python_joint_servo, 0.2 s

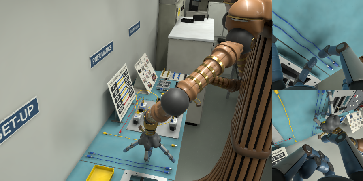R joints -16 -27 -26 136 -4 -63 -11, 383 118 289, 52 53 -67, 47 47 74, 0, tips 0 29 136, 30 0 179, 0 -24 90, -30 0 179. L joints 59 71 -139 106 -129 53 -22, 460 298 56, 0 0 -100, -2 -100 0, 12, tips 0 16 163, 146 0 157, 0 -15 163, -146 0 157. Torso joints 655. Base. Camera 252 1447 1071, 22 -87 -44, -97 -26 2
right.servo_j([-0.275, -0.474, -0.462, 2.375, -0.074, -1.108, -0.184])
right.gripper.move(0.000)
right.move_thumb(0.000, 0.029, 0.136)
right.move_index(0.030, 0.000, 0.179)
right.move_middle(0.000, -0.024, 0.090)
right.move_ring(-0.030, 0.000, 0.179)
left.servo_j([1.027, 1.238, -2.426, 1.848, -2.259, 0.934, -0.385])
left.gripper.move(0.012)
left.move_thumb(0.000, 0.016, 0.163)
left.move_index(0.146, 0.000, 0.157)
left.move_middle(0.000, -0.015, 0.163)
left.move_ring(-0.146, 0.000, 0.157)
torso.move(0.655)
base.move(0.000, 0.000, 0.000)

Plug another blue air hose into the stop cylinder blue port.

right.servo_j([-0.275, -0.473, -0.464, 2.376, -0.075, -1.110, -0.183])
right.move_thumb(0.000, 0.037, 0.119)
right.move_index(0.030, 0.000, 0.178)
right.move_middle(0.000, -0.022, 0.103)
left.servo_j([1.034, 1.227, -2.422, 1.840, -2.261, 0.938, -0.401])
left.move_middle(0.000, -0.015, 0.162)
left.move_ring(-0.146, 0.000, 0.158)
